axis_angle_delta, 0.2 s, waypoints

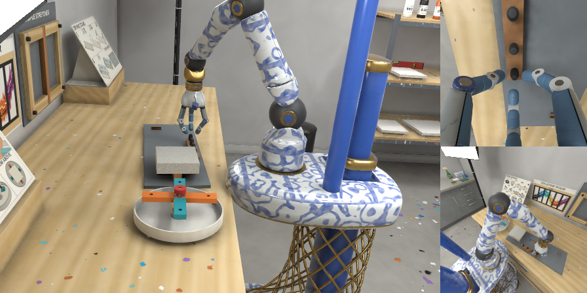R 344 -251 932, 0 1 -100, 90 -43 -1, 30, tips 0 -23 147, 19 11 147, -20 11 147. Base. Camera 357 1231 1475, -8 -92 -38, -100 5 8

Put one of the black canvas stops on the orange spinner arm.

position: 0.0 0.0 -0.1; rotation: -0.91 -0.23 -0.35 0.1; gripper: 3.0; thumb: 0.0 0.0 0.0; index: 0.1 0.0 0.0; middle: 0.0 0.0 0.0
base: 0.0 0.0 0.0
